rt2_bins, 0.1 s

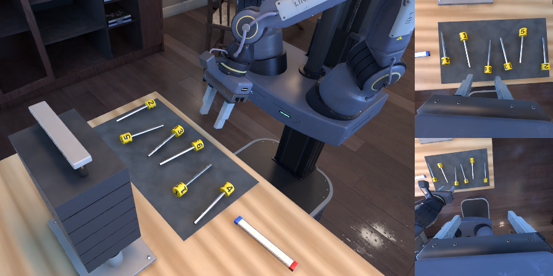R 407 -182 415, 0 0 -100, 0 -100 0, 110. L 465 30 113, 35 -4 -94, -13 -99 0, 50. Camera 866 430 601, -50 -51 -70, -75 66 6

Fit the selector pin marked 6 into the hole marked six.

0 128 128 128 128 128 128 0 130 125 118 128 130 128 139
